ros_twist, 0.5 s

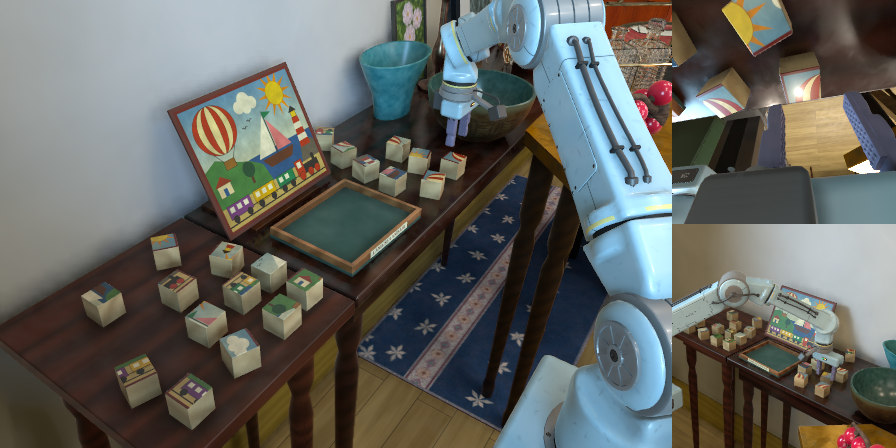R 512 -471 87, -1 1 -100, 1 -100 -1, 49. Base. Camera 104 513 595, 47 -68 -57, -82 -58 1

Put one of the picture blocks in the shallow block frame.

twist: {linear: {x: -0.003, y: 0.006, z: -0.032}, angular: {x: 0.00, y: 0.00, z: 0.00}}
gripper: {position: 0.049}
cmd_vel: {linear: {x: 0.000, y: 0.000}, angular: {z: 0.000}}
